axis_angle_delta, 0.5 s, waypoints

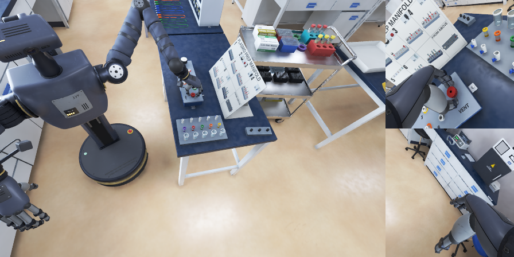R 483 -200 1035, 0 0 -100, 100 0 0, 96, tips 15 -12 123, 21 106 124, 4 106 125, -13 107 122, -28 104 102. L 264 572 876, -1 0 -100, -52 -85 1, 33, tips 16 -23 124, 24 -71 126, 7 -71 126, -10 -40 66, -21 -39 59. Base. Camera 791 104 1663, -36 36 -86, 58 81 9

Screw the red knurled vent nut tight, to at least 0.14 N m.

right position: 0.1 0.0 0.0
left position: 0.1 0.1 0.0; rotation: 0.01 -0.01 1.00 51.6; gripper: 3.3; thumb: 0.0 0.0 0.0; ring: 0.0 0.0 0.0; little: 0.0 0.0 0.0
